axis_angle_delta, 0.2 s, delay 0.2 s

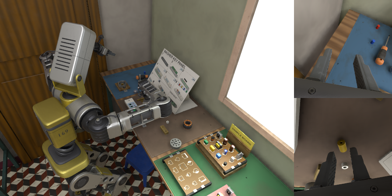R 476 -130 39, 14 -40 -91, 94 34 0, 26. L 559 458 200, 81 1 -59, 1 -100 -1, 40. Base. Camera -186 -773 932, 51 57 -64, 74 -67 0

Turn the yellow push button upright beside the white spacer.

right position: 0.1 -0.4 0.8; rotation: 0.94 0.33 -0.02 27.2; gripper: 3.3
left position: 0.0 0.0 0.0
base: 0.0 0.0 0.0
